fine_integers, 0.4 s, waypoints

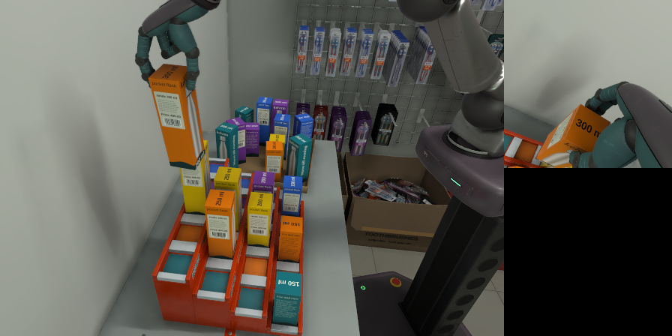R 760 48 511, 0 0 -100, 90 -44 0, 47, tips 15 15 124, 23 77 126, 6 77 126, -10 43 56, -22 42 51. Base. Camera 731 596 721, -16 -80 -59, -98 18 1
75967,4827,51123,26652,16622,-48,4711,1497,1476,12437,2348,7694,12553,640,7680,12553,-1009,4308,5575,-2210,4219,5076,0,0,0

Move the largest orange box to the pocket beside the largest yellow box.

77033,6288,37408,25366,18464,-121,3230,1607,3472,12126,2264,6674,12352,617,6659,12307,-1021,4332,5564,-2175,4219,5066,4,3,0
